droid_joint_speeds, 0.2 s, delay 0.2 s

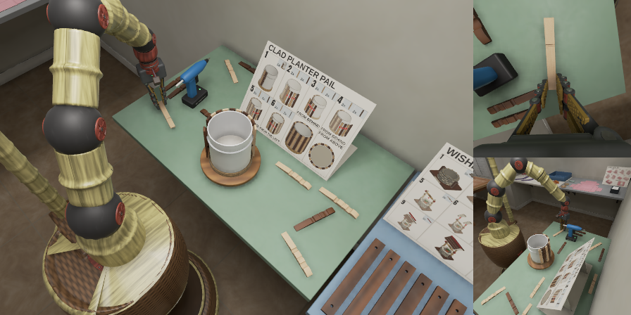R joints -41 25 18 95 -2 44 -28, 474 370 28, -1 -5 -100, -94 33 0, 18. Torso joints 124. Base. Camera 23 -472 1001, 40 38 -83, 69 -72 0

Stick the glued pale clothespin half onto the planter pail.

[-0.10, 0.10, -0.10, -0.11, -0.51, 0.75, -0.01, 0.88, 0.000, 0.000, 0.000, 0.00]
